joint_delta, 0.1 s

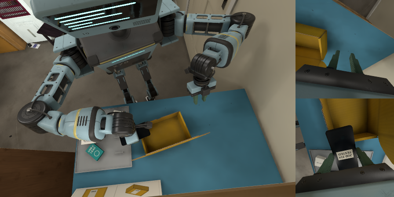R joints 135 29 -98 99 -76 87 -21, 503 -112 113, 0 0 -100, 100 -1 0, 69. L joints 129 57 -85 125 83 -90 65, 480 241 140, 34 0 -94, 4 100 1, 32. Torso joints 380. Base. Camera 647 -31 798, -38 6 -92, 36 93 -9

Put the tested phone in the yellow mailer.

R488417510435500496533491 L500500500501500500500500 B500500500
